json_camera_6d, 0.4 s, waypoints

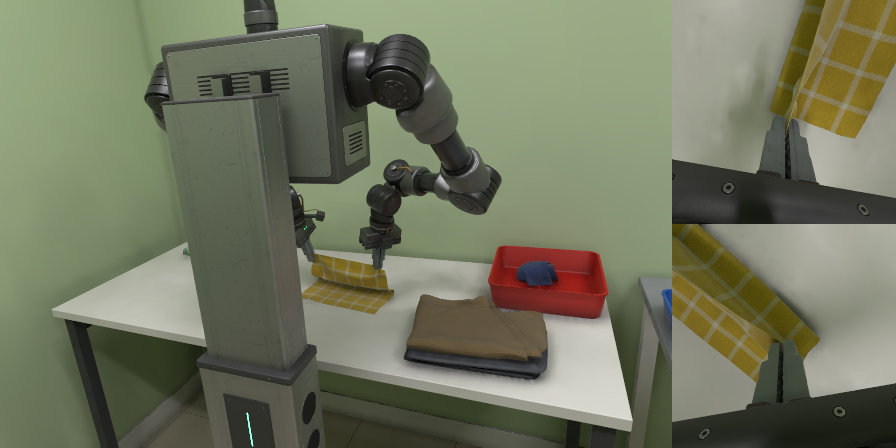R 122 118 1365, -4 88 47, 93 -15 35, 2. L -78 104 1478, 34 84 43, -38 54 -75, 2. Base. Camera 636, -8 -95 -30
{"right": {"position": [0.122, 0.118, 1.365], "rotation": [-0.378, -0.452, 0.808, 0.925, -0.149, 0.349], "gripper": 0.002}, "left": {"position": [-0.078, 0.104, 1.478], "rotation": [0.857, -0.094, -0.507, -0.384, 0.539, -0.750], "gripper": 0.002}, "base": [0.000, 0.000, 0.000]}

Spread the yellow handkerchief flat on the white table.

{"right": {"position": [0.131, 0.110, 1.378], "rotation": [-0.621, -0.379, 0.686, 0.783, -0.254, 0.568], "gripper": 0.004}, "left": {"position": [-0.070, 0.095, 1.493], "rotation": [0.860, -0.095, -0.501, -0.392, 0.504, -0.770], "gripper": 0.000}, "base": [0.000, 0.000, 0.000]}
